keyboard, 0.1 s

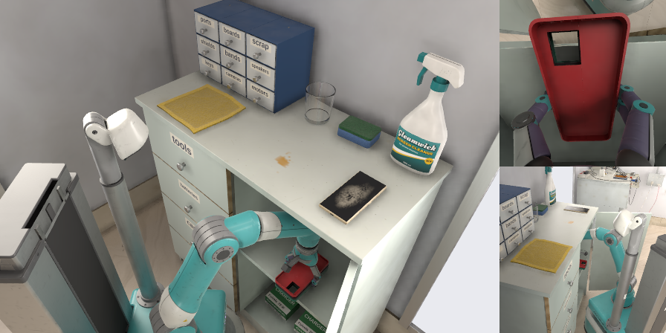R 149 983 634, -1 100 0, -70 0 72, 73, tips 0 -45 123, 10 42 124, -10 43 123. Camera 1478, 0 66 75, 100 1 0

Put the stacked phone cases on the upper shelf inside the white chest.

> d8 f2 w9 x15
